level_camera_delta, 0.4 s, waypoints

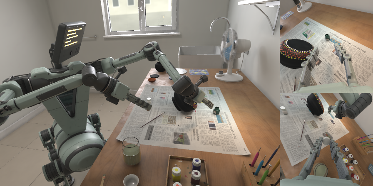R -3 322 597, 69 65 32, 55 -18 -82, 26. L 287 405 740, 58 63 51, 62 6 -78, 58. Camera 1283, -3 41 91, 100 6 0

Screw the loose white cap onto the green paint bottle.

R497505500474479507490 L541555526515497472500
